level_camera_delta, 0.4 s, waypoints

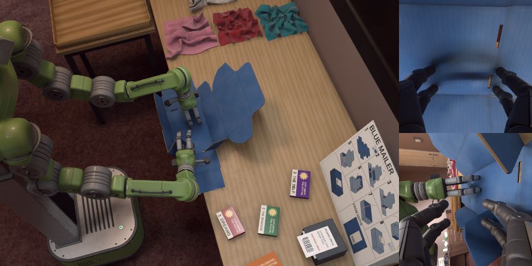R -192 1552 869, -4 28 96, 7 96 -28, 55, tips 19 -35 147, 18 36 146, -18 36 147, -18 -36 146. L -176 1619 1036, 10 99 2, -25 1 97, 100, tips 19 58 147, 18 -58 147, -18 -58 147, -18 58 147. Base. Camera 2398, -8 86 50, 100 9 0

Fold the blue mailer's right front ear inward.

R486508520493490501499t500500500i500500500m500500500r500500500 L498505500500500500501t500499500i500498500m500500500r500500500 B500500500
